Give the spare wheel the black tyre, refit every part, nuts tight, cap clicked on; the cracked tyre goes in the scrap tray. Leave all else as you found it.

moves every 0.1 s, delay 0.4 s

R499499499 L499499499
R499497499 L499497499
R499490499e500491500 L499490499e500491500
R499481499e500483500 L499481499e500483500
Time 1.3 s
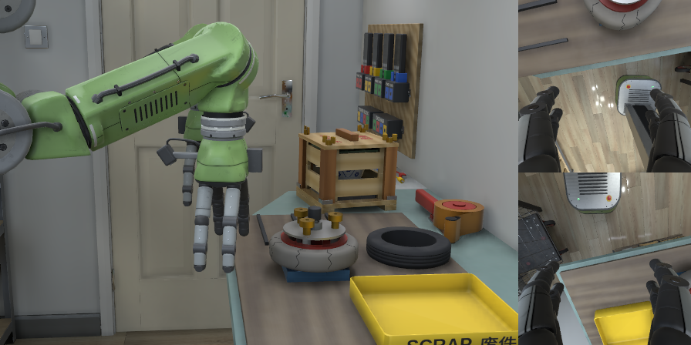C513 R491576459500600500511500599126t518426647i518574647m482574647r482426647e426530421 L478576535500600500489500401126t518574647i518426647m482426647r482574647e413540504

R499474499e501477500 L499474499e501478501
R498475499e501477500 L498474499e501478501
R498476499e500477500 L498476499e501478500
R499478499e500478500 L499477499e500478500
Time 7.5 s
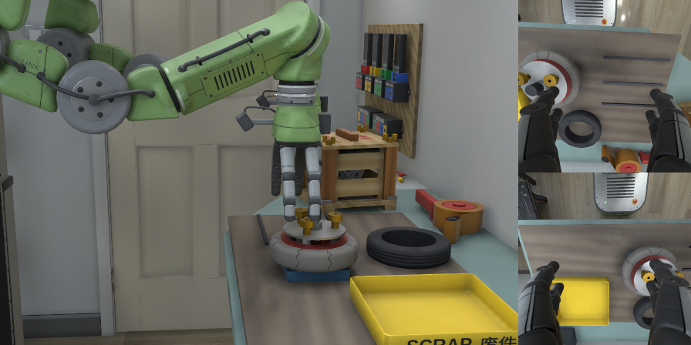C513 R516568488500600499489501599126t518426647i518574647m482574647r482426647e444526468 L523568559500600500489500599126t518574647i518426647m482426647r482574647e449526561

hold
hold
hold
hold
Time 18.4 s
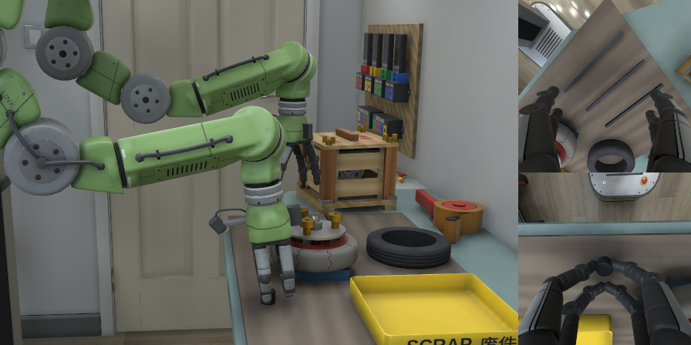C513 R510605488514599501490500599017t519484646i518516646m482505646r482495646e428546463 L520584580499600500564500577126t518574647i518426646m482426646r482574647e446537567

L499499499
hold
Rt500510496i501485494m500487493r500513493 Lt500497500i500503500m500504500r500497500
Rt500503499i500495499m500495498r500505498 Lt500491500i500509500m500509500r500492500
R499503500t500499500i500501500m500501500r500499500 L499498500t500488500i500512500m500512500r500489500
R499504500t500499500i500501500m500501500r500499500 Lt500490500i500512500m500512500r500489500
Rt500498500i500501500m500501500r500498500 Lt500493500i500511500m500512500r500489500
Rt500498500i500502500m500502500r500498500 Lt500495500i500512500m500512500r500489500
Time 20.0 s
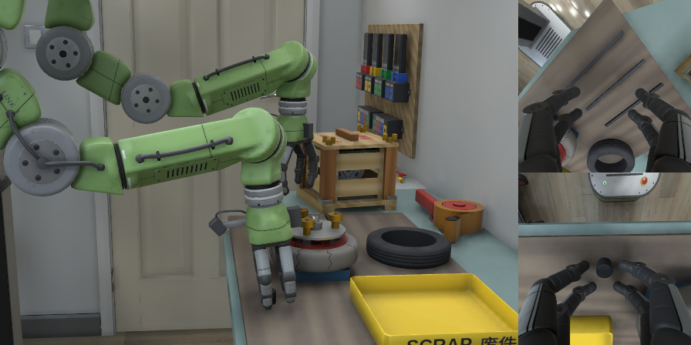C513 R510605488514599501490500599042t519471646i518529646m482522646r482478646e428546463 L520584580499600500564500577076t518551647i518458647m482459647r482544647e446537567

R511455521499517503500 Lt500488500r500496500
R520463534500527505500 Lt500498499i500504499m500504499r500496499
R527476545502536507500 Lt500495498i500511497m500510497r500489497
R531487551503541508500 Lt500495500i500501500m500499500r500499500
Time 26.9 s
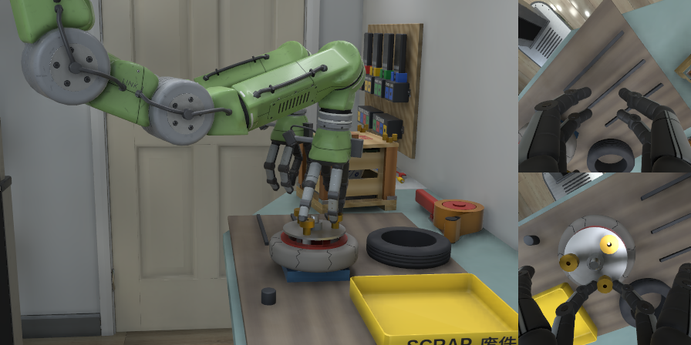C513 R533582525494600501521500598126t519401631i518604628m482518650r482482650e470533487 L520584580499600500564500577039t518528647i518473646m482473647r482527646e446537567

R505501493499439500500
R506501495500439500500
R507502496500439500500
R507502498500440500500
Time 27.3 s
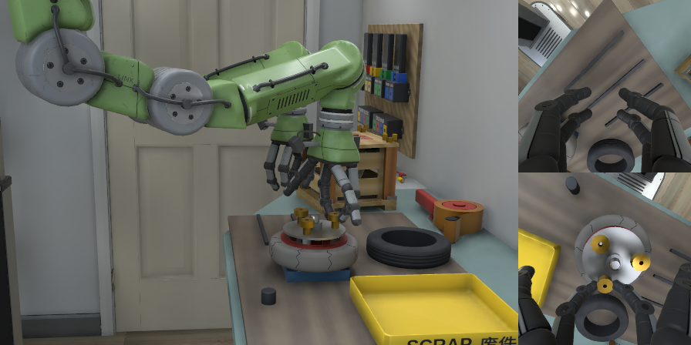C513 R534582521495600496440500580126t519401631i518603628m482518650r482482650e470529486 L520584580499600500564500577039t518528647i518473646m482473647r482527646e446537567

R507501500499440500500
R506501502499440500500
R506501503500439500500
R504501505500439500500
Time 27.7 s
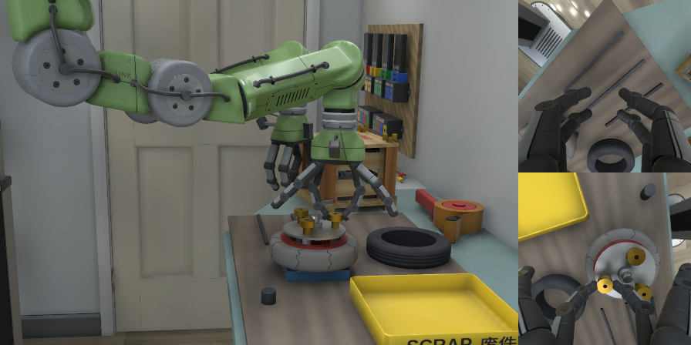C513 R537582519500600493400500506126t519401631i518603628m482518650r482482650e470526486 L520584580499600500564500577039t518528647i518473646m482473647r482527646e446537567

R503501506500440500500
R501501507500440500500
R500502507500439500500
R498502507501439500500
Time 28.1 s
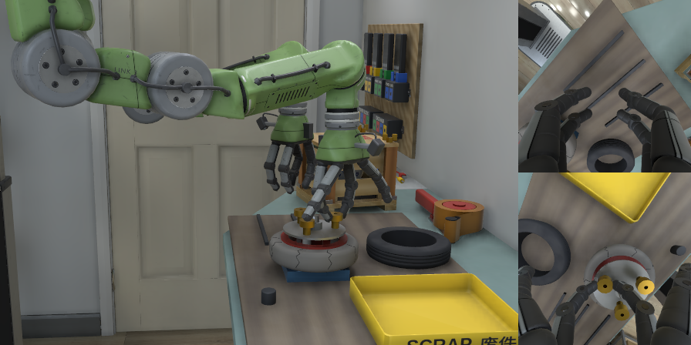C513 R540582521505600495430500429126t519401631i518603628m482518650r482482650e470524486 L520584580499600500564500577039t518528647i518473646m482473647r482527646e446537567

R496501507501439500500
R495501506500440500500
R494502505500443500500
R495501503500463500500
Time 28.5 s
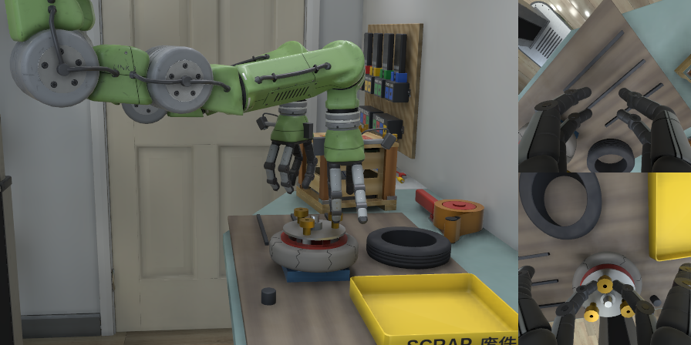C513 R542582524507600500508499400126t519401631i518603628m482518650r482482650e470521486 L520584580499600500564500577039t518528647i518473646m482473647r482527646e446537567

R497501500501485500500
hold
hold
Rm500505500r500494500
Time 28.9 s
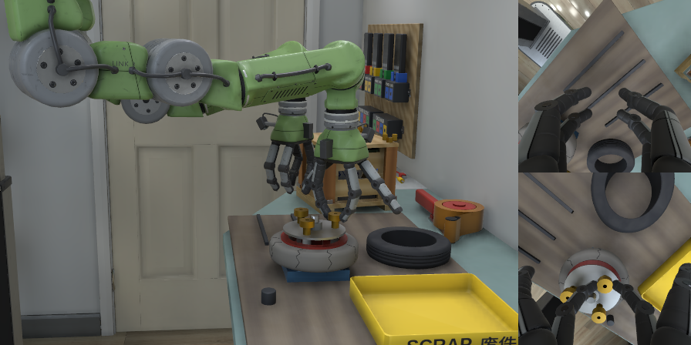C513 R540582527504600505577500436126t519401631i518603628m482518650r482482650e470519486 L520584580499600500564500577039t518528647i518473646m482473647r482527646e446537567

Rm500508500r500489500
Rm500510500r500486500
Rm500506500r500493500
Rm500500498r500501498 L499499499
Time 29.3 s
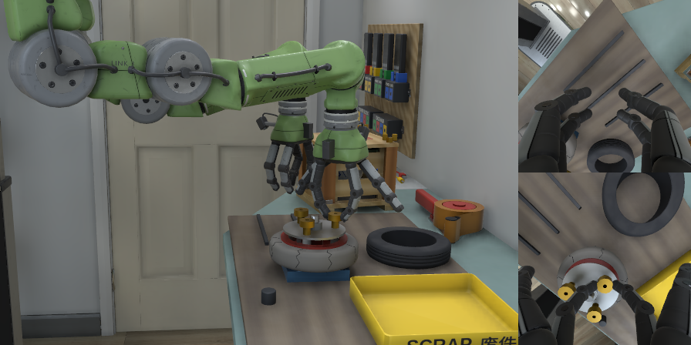C513 R540582527504600506581500441126t519401631i518603628m482518650r482482650e470518486 L520584580499600500564500577039t518528647i518473646m482473647r482527646e446537567

Rr500505498
Rm500498498r500504498
hold
Rm500500499r500501499
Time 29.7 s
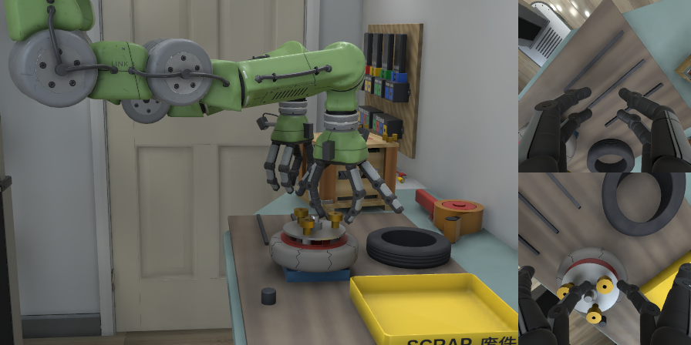C513 R540583527504600506581500441126t519401631i518603628m482525649r482473649e469519486 L520584580499600500564500577039t518528647i518473646m482473647r482527646e446537567

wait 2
R501497497500525500500i500501499e501498501 Le501501500
R503496494500550500500
R503496492500562500500
R502499491499562500500
R500499490499562500500i500501499
R498499491500562500500
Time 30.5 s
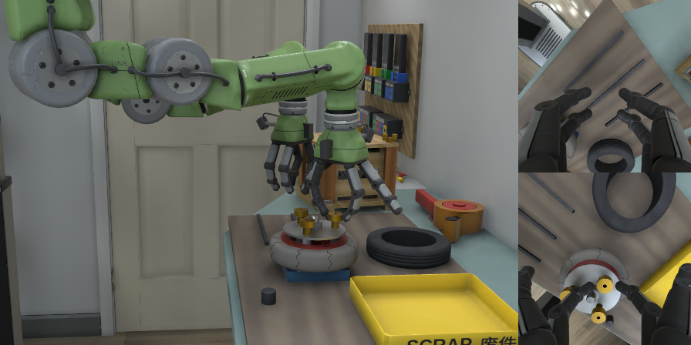C513 R540582527505600505565500424126t519401631i518604628m482524647r482476647e469518486 L520584580499600500564500577039t518528647i518473646m482473647r482527646e446537567

R496499491500563499500
R494499492500563499500
R492500493500562500500
R492500495500562501500
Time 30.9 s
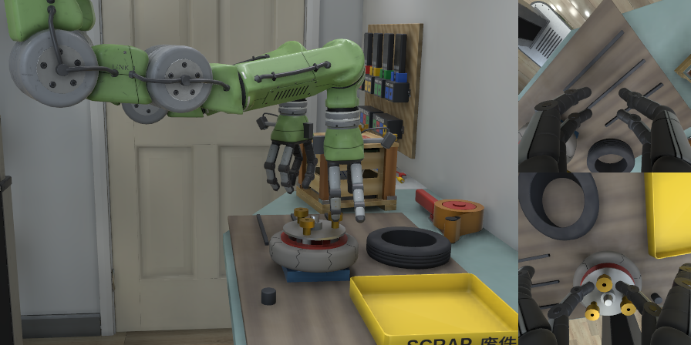C513 R541581523506600498482500402126t519401631i518604628m482524647r482476647e470521486 L520584580499600500564500577039t518528647i518473646m482473647r482527646e446537567

R492499497500563500500
R491499499499563500500
R490500500500562501500
R490499502500562500500
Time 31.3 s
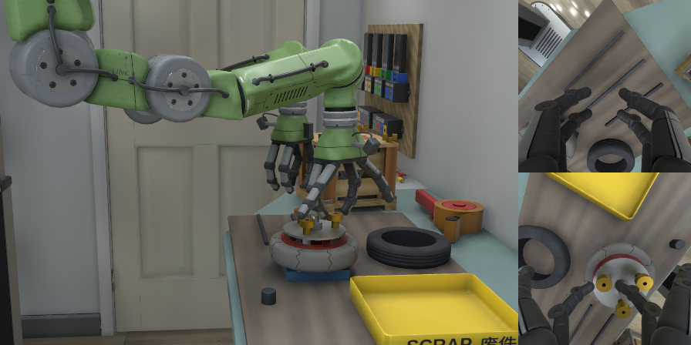C513 R539582520504600494412500453126t519401631i518604628m482524647r482476647e469524486 L520584580499600500564500577039t518528647i518473646m482473647r482527646e446537567

R492499504500562500500
R493499506500562500500e503506501
R495500506500563500500e503505501
R496500507500562500500
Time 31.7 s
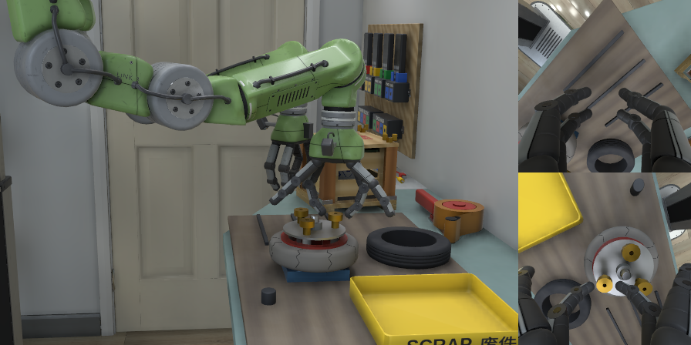C513 R535582520497600494408500540126t519401631i518604628m482524647r482476647e470527486 L520584580499600500564500577039t518528647i518473646m482473647r482527646e446537567

R498499508500562500500
R500499508501562500500
R501500507501563500500
R503499507501563500500
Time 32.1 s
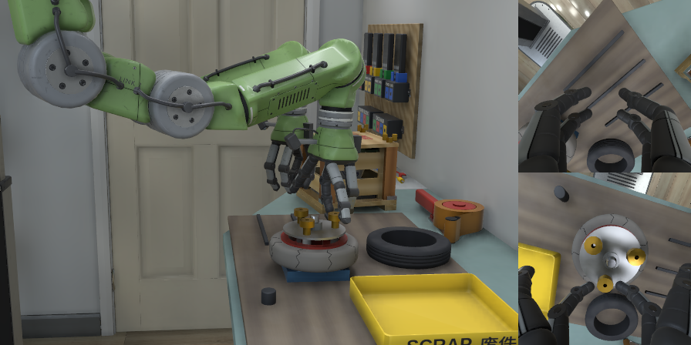C513 R533582522494600497474501596126t519401631i518604628m482524647r482476647e470530487 L520584580500600500564500577039t518528647i518473646m482473647r482527646e446537567

R505501506500562500500
R506502504500558500500
R504502501500538500500
R501500500
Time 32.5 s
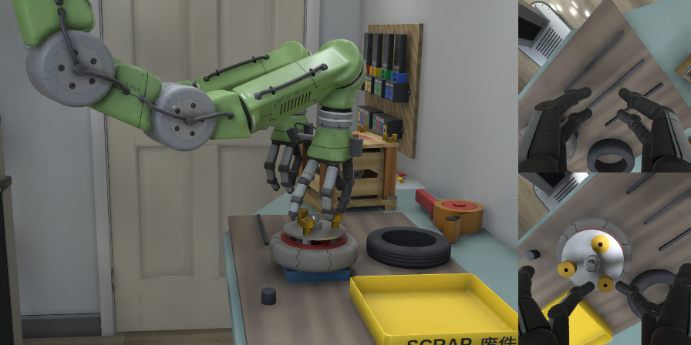C513 R534582526495600504559500581126t519401631i518604628m482524647r482476647e471535487 L520584580499600500564500577039t518528647i518473646m482473647r482527646e446538567

Rr500499500
Rr500498500
Rm500491500
Rr500508501
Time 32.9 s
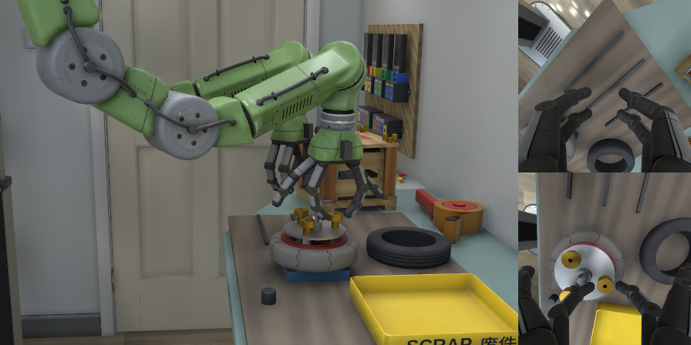C513 R536582528498600506596500527126t519401631i518604628m482524647r482476647e472539487 L520584580499600500564500577039t518528647i518473646m482473647r482527646e446538567

Rm500492500r500507501
Rm500492499
Rm500489497r500504500
Rm500487496
Rm500485495
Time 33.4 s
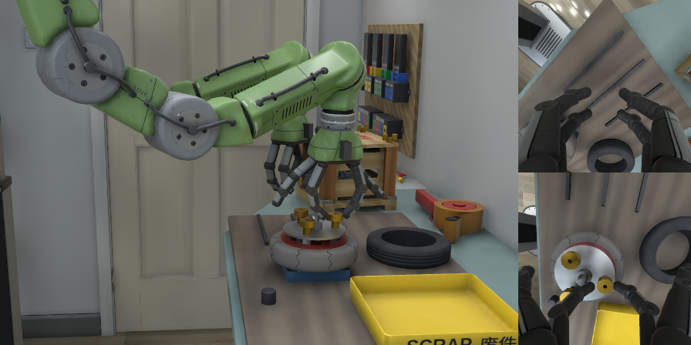C513 R536582528498600506596500527126t519401631i518604628m482520647r482477647e472539487 L520584580499600500564500577039t518528647i518473646m482473647r482527646e446538567

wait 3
R495500497500476500500
R492500496500451500500
R491500494500438500500
R492500492500438500500
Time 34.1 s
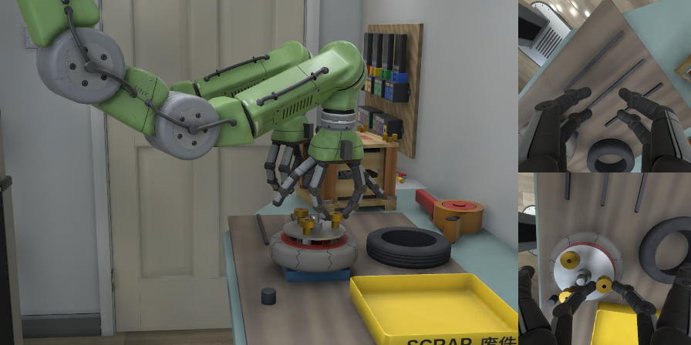C513 R536582528498600506596500528126t519401631i518604628m482517648r482480649e472539488 L520584580499600500564500577039t518528647i518473646m482473647r482527646e446538567

R494500491500438501500
R496499490500437501500
R498499489500437500500
R500500489500438500500
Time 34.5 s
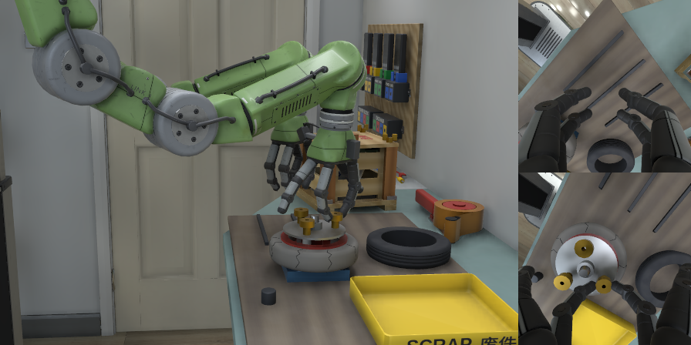C513 R534582527496600504567500574126t519401631i518604628m482517648r482479649e471537487 L520584580499600500564500577039t518528647i518473646m482473647r482527646e446538567

R502499490500438500500
R504499491500438500500
R506500492500437500500
R507500494500437500500
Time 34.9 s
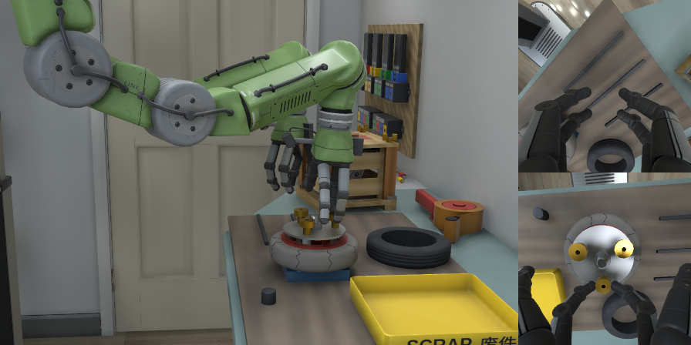C513 R533582524493600499484500599126t519401631i518604628m482516648r482479649e470533487 L520584580499600500564500577039t518528647i518473646m482473647r482527646e446538567

R508499496500438500500
R509499498500438499500
R509499500500438499500
R508499502500437500500
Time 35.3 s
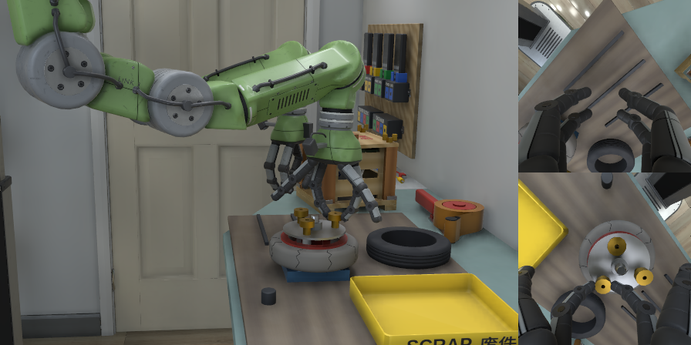C513 R535582520496600494413500549126t519401631i518604628m482516647r482478649e470529486 L520584580499600500564500577039t518528647i518473646m482473647r482527646e446537567

R507499505500438500500
R506499506501438500500
R504499507501438500500
R502499508501438500500
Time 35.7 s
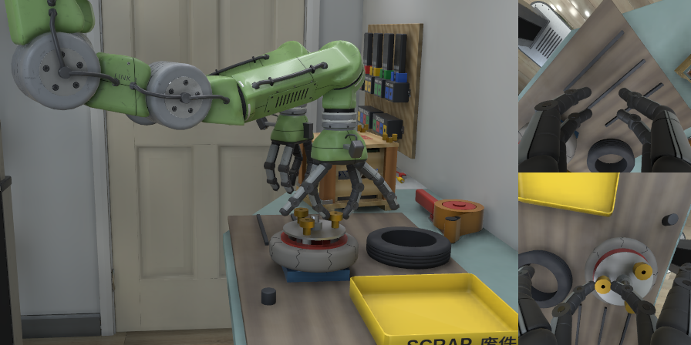C513 R538582519503600493407500463126t519401631i518604628m482516647r482478649e469527486 L520584580499600500564500577039t518528647i518473646m482473647r482527646e446538567

R499499509500438499500
R497499509500438499500
R495499509501438500500
R494500507501441501500
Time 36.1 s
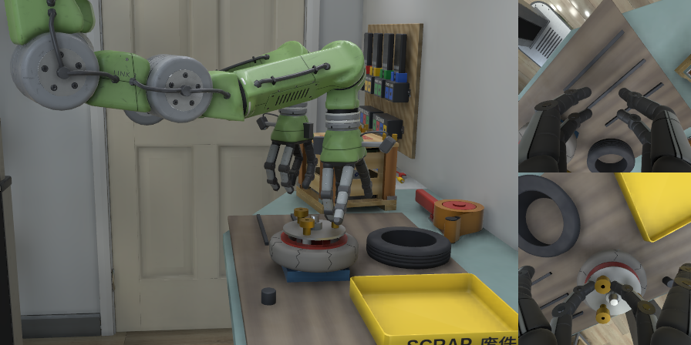C513 R541582522506600498471499404126t519401631i518604628m482515647r482478649e470524486 L520584580499600500564500577039t518528647i518473646m482473647r482527646e446537567

R494500504500462500500
hold
R497500500500498500500
hold
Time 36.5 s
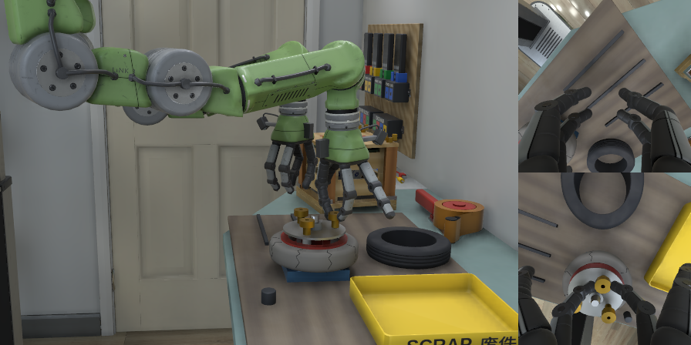C513 R541582526506600503557499418126t519401631i518604628m482515647r482478649e469522486 L520584580499600500564500577039t518528647i518473646m482473647r482527646e446538567

hold
Rm500509500r500494498
Rm500507499
Rm500507498r500494498
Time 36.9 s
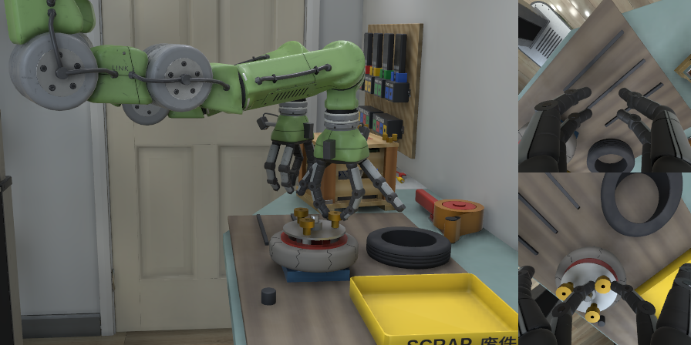C513 R540582527505600505581499441126t519401631i518604628m482516647r482478649e469520486 L520584580499600500564500577039t518528647i518473646m482473647r482527646e446538567

R499499499m500507499r500498498
Rm500504500r500501499
Rm500501501r500502500
Rr500502501
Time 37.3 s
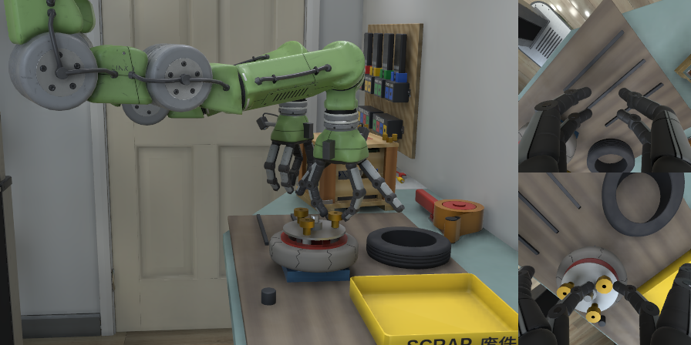C513 R540582527504600505581500441126t519401631i518604628m482521647r482474647e469521486 L520584580499600500564500577039t518528647i518473646m482473647r482527646e446538567

hold
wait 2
R501498497500525500500e501491500 Le501501500
R503497494500550500500
R503497492500562500500
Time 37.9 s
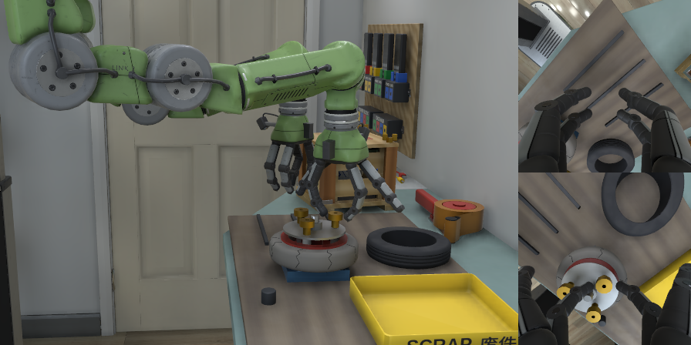C513 R540582527504600505581500441126t519401631i518604628m482525647r482475647e469521486 L520584580499600500564500577039t518528647i518473646m482473647r482527646e446538567

R501499491500562500500
R500499491500562499500
R498499491500562499500
R495500492500563500500
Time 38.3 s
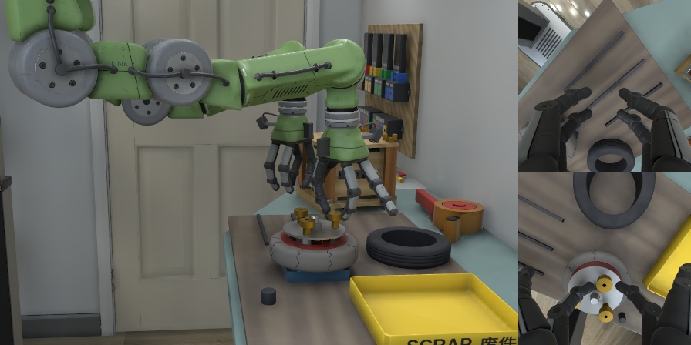C513 R541582526506600503547500412126t519401631i518604628m482525647r482475647e469519486 L520584580499600500564500577039t518528647i518473646m482473647r482527646e446538567

R494499492500563500500
R493499493500562500500
R492499495500562500500
R491500497500563500500
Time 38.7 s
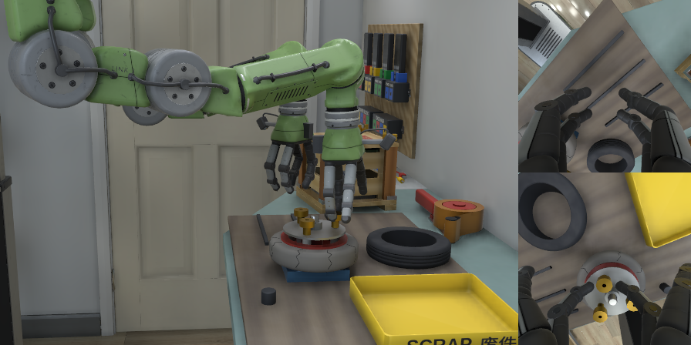C513 R541581522507600497461500408126t519401631i518604628m482525647r482475647e469522486 L520584580499600500564500577039t518528647i518473646m482473647r482527646e446538567

R491499498500563500500
R490500500500562501500
R491499502500562501500
R492499504500562500500 Le501497500
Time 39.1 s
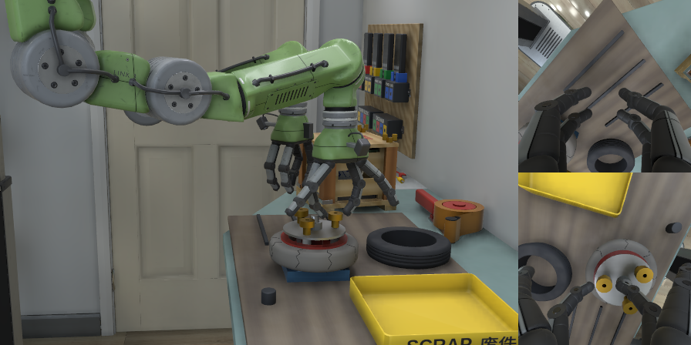C513 R538581520502600493404501474126t519401631i518604628m482524647r482475647e469525486 L520584580499600500564500577039t518528647i518473646m482473647r482527646e446538567

R493499506500562500500
R494500507500562500500e504507501
R496499508500562500500e502505501
R498499508500563500500
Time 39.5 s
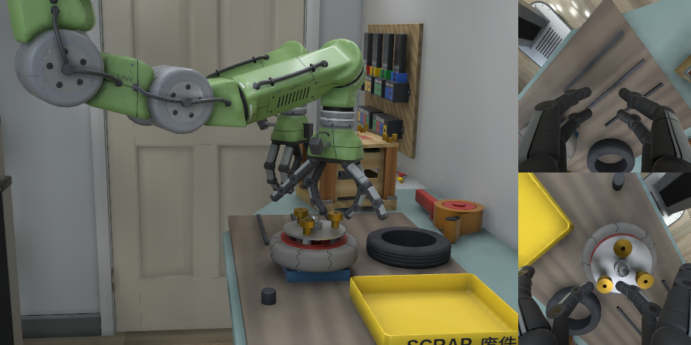C513 R535581520496600494419500559126t519401631i518604628m482524647r482475647e470529486 L520584580499600500564500577039t518528647i518473646m482473647r482527646e446538567

R500499508500563500500
R502500507501562500500
R504500506501562500500
R505501505500563500500
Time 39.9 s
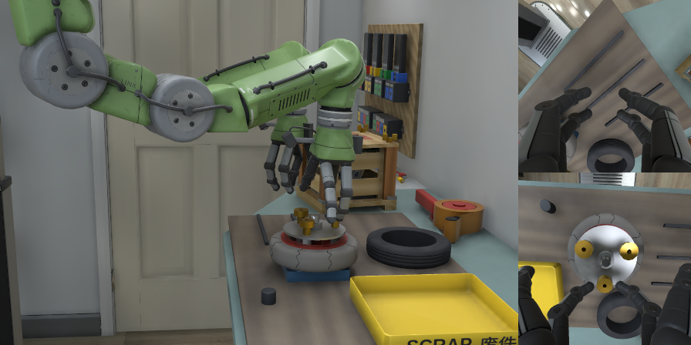C513 R533581524494600499495501600126t519401631i518604628m482524647r482475647e470532487 L520584580500600500564500577039t518528647i518473646m482473647r482527646e446537567

R505502504500559500500
R503502502500537500500
R501500500501515500500
hold
